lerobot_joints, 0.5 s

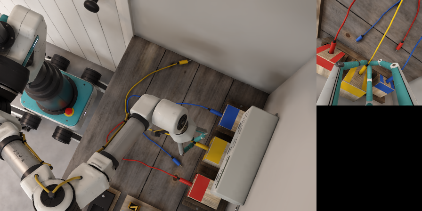R joints 124 25 -114 111 89 -67 -7, 650 -16 98, 30 1 -95, -4 100 0, 7, tips 0 -13 198, 6 5 198, -7 5 197. Torso joints 235. Base. Camera 610 -214 1508, -8 18 -98, 92 40 0
{"j1.pos": 124.2, "j2.pos": 24.8, "j3.pos": -114.2, "j4.pos": 111.2, "j5.pos": 89.2, "j6.pos": -67.4, "j7.pos": -7.3, "grip.pos": 4, "thumb_x.pos": 0.0, "thumb_y.pos": -13.3, "thumb_z.pos": 198.3, "index_x.pos": 6.1, "index_y.pos": 4.6, "index_z.pos": 198.3, "middle_x.pos": -7.4, "middle_y.pos": 5.2, "middle_z.pos": 197.2, "t1.pos": 234.9, "forward.pos": 0.0, "left.pos": 0.0, "turn_left.pos": 0.0}

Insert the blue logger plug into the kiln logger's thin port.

{"j1.pos": 126.1, "j2.pos": 26.5, "j3.pos": -113.1, "j4.pos": 115.9, "j5.pos": 89.7, "j6.pos": -68.8, "j7.pos": -4.7, "grip.pos": 17, "thumb_x.pos": 0.0, "thumb_y.pos": -21.8, "thumb_z.pos": 200.1, "index_x.pos": 18.9, "index_y.pos": 11.3, "index_z.pos": 199.8, "middle_x.pos": -18.1, "middle_y.pos": 10.9, "middle_z.pos": 199.0, "t1.pos": 235.0, "forward.pos": -0.1, "left.pos": 0.0, "turn_left.pos": 0.0}
